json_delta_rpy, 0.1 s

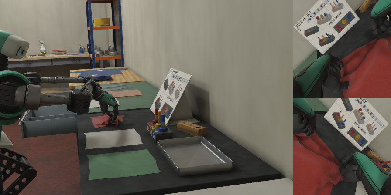R 625 20 42, 2 -1 -100, 97 -22 2, 0, tips 20 55 117, 22 67 126, 5 43 121, -13 51 122, -28 54 109. L 692 200 39, 2 -1 -100, -89 45 -2, 45, tips 15 -17 124, 21 -77 126, 3 -76 125, -12 -77 122, -28 -79 109. Base. Camera -170 -1778 526, 49 85 -19, 86 -50 -5

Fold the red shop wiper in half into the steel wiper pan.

{"left": {"position": {"x": 0.0, "y": 0.0, "z": -8.4}}}
